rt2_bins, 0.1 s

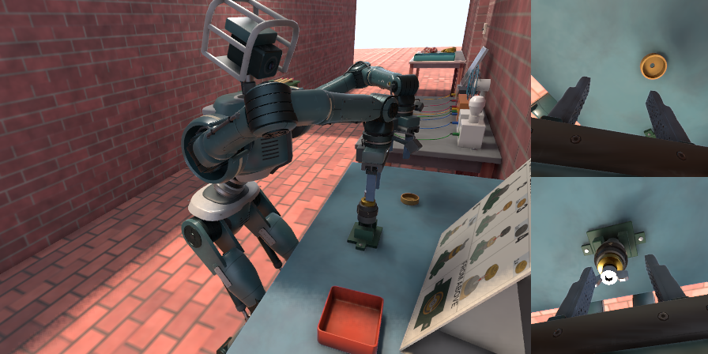R 428 -58 153, 0 0 -100, 11 -99 0, 61. L 420 252 152, 1 -1 -100, 79 -61 1, 70. Base. Camera 619 -831 544, -50 76 -41, 85 53 -5

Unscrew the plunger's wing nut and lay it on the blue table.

0 128 131 128 128 128 128 113 128 128 128 128 128 128 93 128 128 128
